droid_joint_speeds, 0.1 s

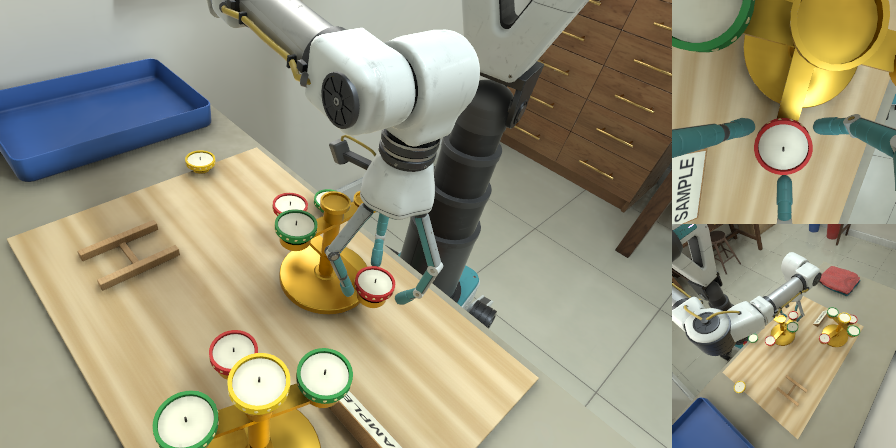R joints 85 16 -92 89 -97 86 101, 475 70 89, -1 0 -100, -88 47 1, 63, tips 0 -38 199, 33 19 199, -33 20 199. Torso joints 352. Base. Camera 876 246 572, -63 -39 -67, -61 79 11

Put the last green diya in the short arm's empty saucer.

[0.13, 0.02, 0.10, 0.07, 0.13, 0.14, 0.07, 0.63, 0.000, -0.009, 0.009, 0.000, 0.000, 0.000, 0.000, 0.000, 0.000, 0.000, 0.000, 0.000, 0.00]
